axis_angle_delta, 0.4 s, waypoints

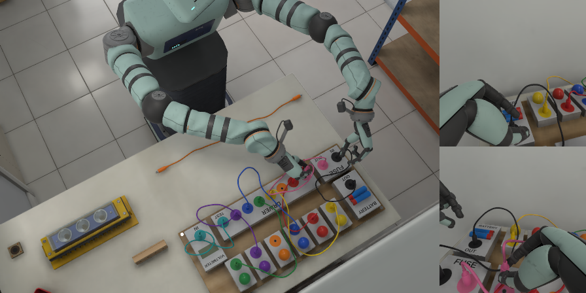R 768 72 944, 11 66 -75, 99 -16 0, 2, tips 11 28 105, 13 48 106, 5 37 56. L 808 175 987, 11 -62 -78, -98 -18 0, 7, tips 13 -25 104, 13 -53 105, 5 -36 62. Base. Camera 1042 -359 2180, -34 18 -92, 49 87 -1

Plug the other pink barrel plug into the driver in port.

right position: 0.1 0.0 -0.2; gripper: 0.0; thumb: 0.2 0.8 -0.2; index: 0.1 -0.7 -0.2; middle: 0.0 0.0 -0.1
left position: 0.0 0.0 0.0; rotation: 0.97 -0.23 -0.07 0.1; gripper: 0.9; thumb: 0.0 0.2 0.1; index: 0.0 -0.2 0.0; middle: 0.0 0.0 0.1
base: 0.0 0.0 0.0
